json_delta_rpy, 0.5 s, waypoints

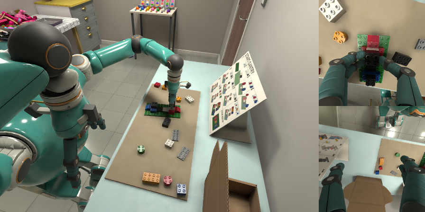R 311 -231 1117, 0 0 -100, 0 100 0, 126, tips 0 -75 146, 12 74 147, -12 74 147. L 530 225 872, 1 4 -100, -6 -100 -4, 29, tips 0 24 145, 12 -23 146, -12 -23 147. Base. Camera 475 -449 1454, -1 74 -67, 100 3 2

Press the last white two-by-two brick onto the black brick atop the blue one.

{"right": {"position": {"x": -0.3, "y": 0.0, "z": 0.2}}, "left": {"position": {"x": -2.8, "y": -42.0, "z": 31.9}, "rotation": {"roll": -0.3, "pitch": 0.0, "yaw": 12.5}, "grip": 0.51, "thumb": {"thumb_x": 0.0, "thumb_y": 17.8, "thumb_z": 0.0}, "index": {"index_x": 0.0, "index_y": -17.7, "index_z": 0.0}, "middle": {"middle_x": 0.0, "middle_y": -17.6, "middle_z": 0.0}}, "base": {"forward": -0.1, "left": 0.0, "turn_left": 0.0}}
